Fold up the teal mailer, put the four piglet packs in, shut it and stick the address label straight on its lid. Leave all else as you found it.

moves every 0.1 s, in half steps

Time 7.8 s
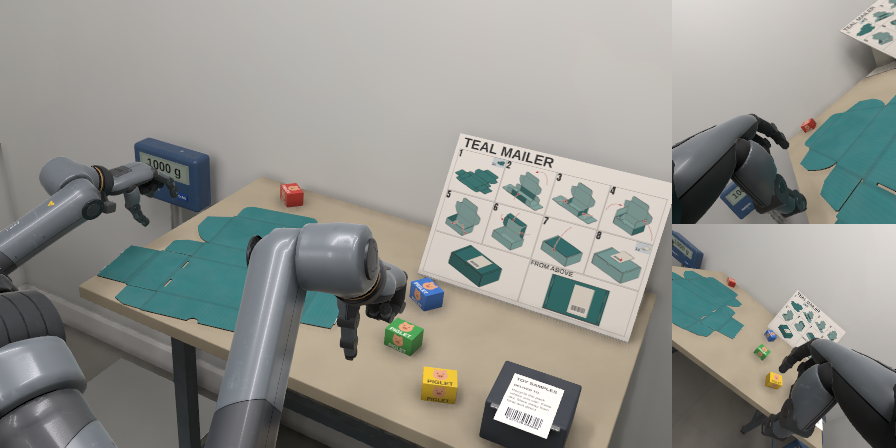C528 R517644445506599514545485588042t517505623i527582625m506544575r487540567e473648347 L417674585532585542448553433042t517495623i527418625m506456575r487460567e335677484

R489534610518496491500t500514500i499488500e521522546 L504516505t500486500i499512500
R489536612516496492500t500512500i500495500e521520548 L504516505t500488500i500505500
R490536614516496492500t500510500i500496500 L502516506t500490500i500504500
R490536614518496491500t500505499i499490498m500500499r500501499 L500516506t500495499i499510498m500500499r500500499
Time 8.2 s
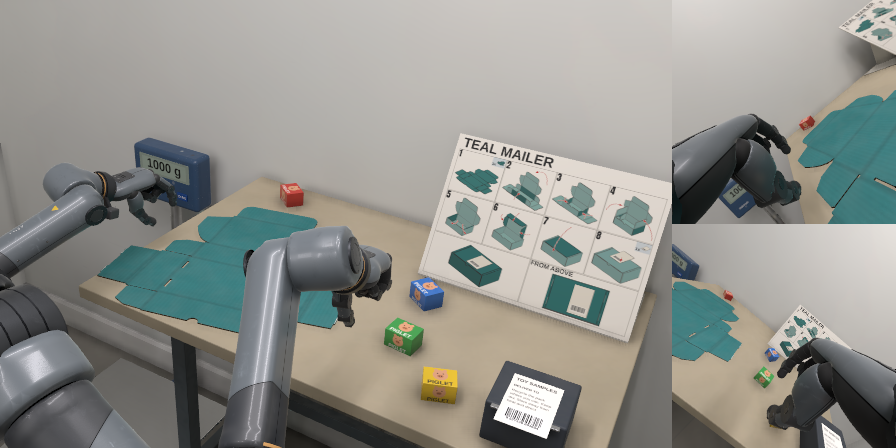C528 R515652470511596525541473587024t517519624i526573625m506544575r487540567e479651357 L417678586532585542448553433023t517481624i526427625m506456575r487460567e336677484

R489534612518496491500t500497500i500498500 L500514506t500503500i500502500r500501500
R489534612517496494500t500501500 L502516506t500499500r500501500
R489534612516496492500 L502516506t500490499i499507499m500500499r500500499
R489536612518498491500 L502516506t500498500i500498500m500500501r500499500
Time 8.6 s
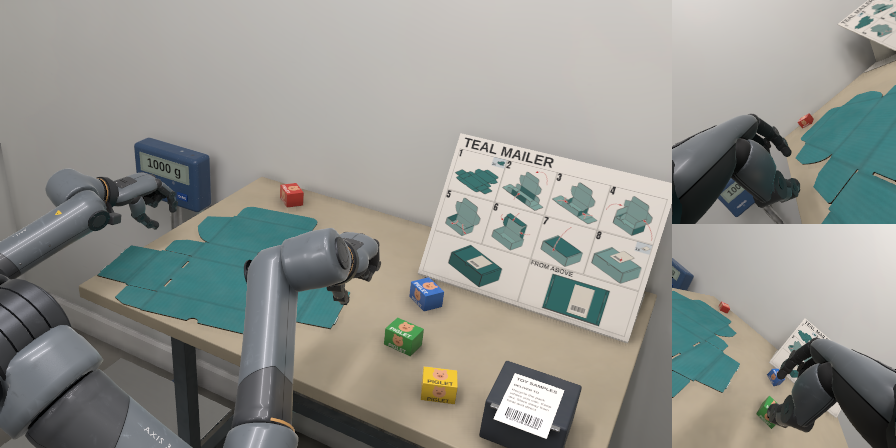C528 R513659495515592536537461584022t517519623i526572625m506544575r487541566e482657373 L418681588532585542448553433015t517477623i525434624m506456574r487460566e336677484

R490536614518496491500 L500516506t499500500m500500501
R489534612516496492500 L502514506t500503501r500500501
R491536610514498493500 L502514506
R491538605511498496500 L502514506
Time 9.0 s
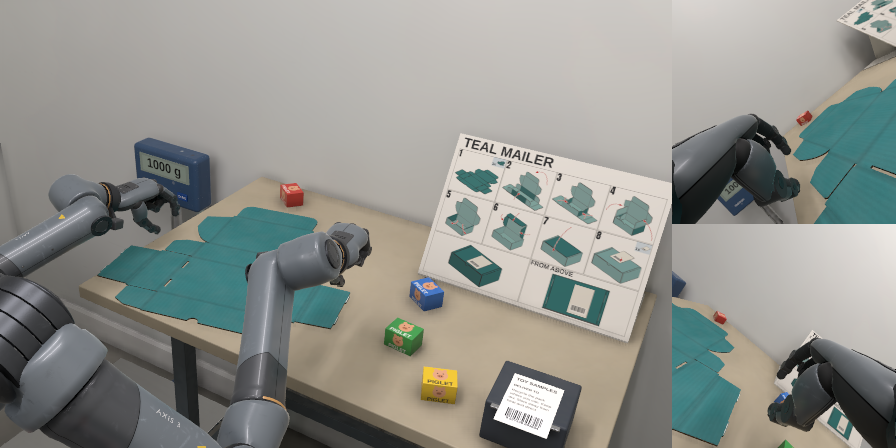C528 R511667520519587546533450580021t517520623i526572625m506544575r487541566e479665392 L418684589532585542448553433021t517479624i526428625m506456575r487460567e337677484

R492534590509498497500 L501508504
R493528575
R494528566504500499500
R494528566
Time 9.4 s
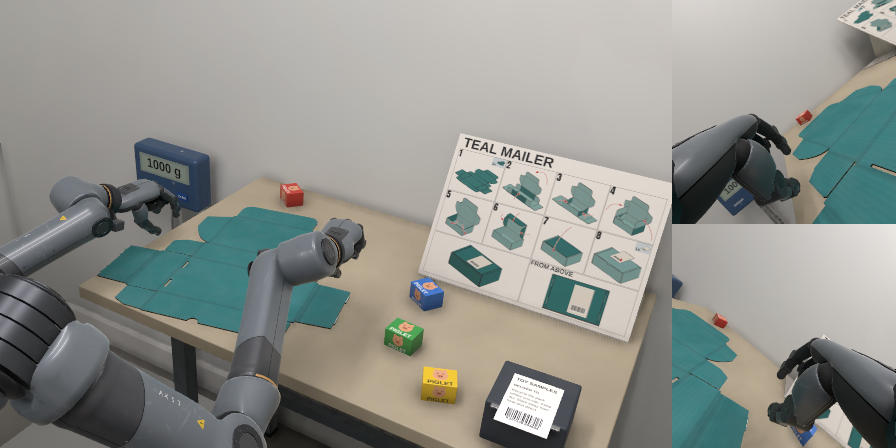C528 R510674536519585549532447579021t517520623i526572625m506544575r487541566e475667407 L418685589532585542448553433021t517479624i526428625m506456575r487460567e337676484

R496530565
R496530565
R496532565
R496530565
